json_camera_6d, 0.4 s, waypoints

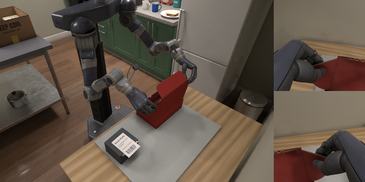R 83 76 865, 69 48 54, 31 48 -82, 0, tips 15 39 124, 21 52 125, 3 52 126, -13 52 123, -28 49 109. L 287 -56 1017, -10 99 -5, -93 -8 37, 0, tips 15 -40 125, 21 -53 125, 3 -53 126, -13 -53 123, -28 -50 110. Base. Camera 1618, -1 -76 -65
{"right": {"position": [0.083, 0.076, 0.865], "rotation": [0.654, -0.735, -0.179, 0.311, 0.477, -0.822], "gripper": 0.000, "thumb": [0.015, 0.039, 0.124], "index": [0.021, 0.052, 0.125], "middle": [0.003, 0.052, 0.126], "ring": [-0.013, 0.052, 0.123], "little": [-0.028, 0.049, 0.109]}, "left": {"position": [0.287, -0.056, 1.017], "rotation": [-0.361, -0.085, -0.929, -0.927, -0.079, 0.367], "gripper": 0.000, "thumb": [0.015, -0.040, 0.125], "index": [0.021, -0.053, 0.125], "middle": [0.003, -0.053, 0.126], "ring": [-0.013, -0.053, 0.123], "little": [-0.028, -0.050, 0.110]}, "base": [0.000, 0.000, 0.000]}

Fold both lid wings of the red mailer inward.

{"right": {"position": [0.078, 0.065, 0.879], "rotation": [0.719, -0.540, -0.438, 0.006, 0.635, -0.773], "gripper": 0.000, "thumb": [0.016, 0.053, 0.119], "index": [0.020, 0.045, 0.123], "middle": [0.004, 0.048, 0.123], "ring": [-0.012, 0.045, 0.120], "little": [-0.028, 0.049, 0.109]}, "left": {"position": [0.269, -0.059, 1.021], "rotation": [-0.037, -0.057, -0.998, -0.999, 0.013, 0.036], "gripper": 0.000, "thumb": [0.016, -0.055, 0.119], "index": [0.020, -0.047, 0.123], "middle": [0.004, -0.048, 0.123], "ring": [-0.012, -0.047, 0.120], "little": [-0.028, -0.049, 0.110]}, "base": [0.000, 0.000, 0.000]}
